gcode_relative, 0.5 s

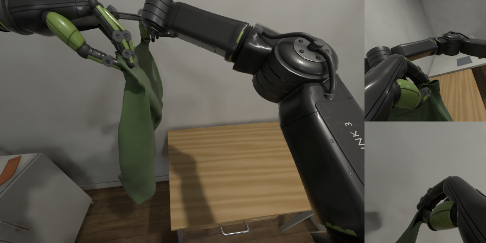R 692 46 1400, 67 19 -72, 71 11 69, 0, tips 15 45 122, 23 54 125, 4 54 124, -12 49 122, -28 51 109. L 362 52 1391, -9 -56 -82, -31 80 -51, 0, tips 16 -47 121, 20 -60 126, 4 -57 124, -12 -53 122, -27 -55 110. Base. Head -6 38. Camera 111 -30 1449, 79 -8 -61, -11 -99 -1

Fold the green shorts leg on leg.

T1 G91 G1 X1.3 Y-71.2 Z12.9 A0.1 B0.1 C0.0 S0.0
T2 G91 G1 X1.6 Y-71.0 Z12.2 A0.1 B0.1 C0.0 S0.0
M100 (base) 0.2 2.5 -0.1
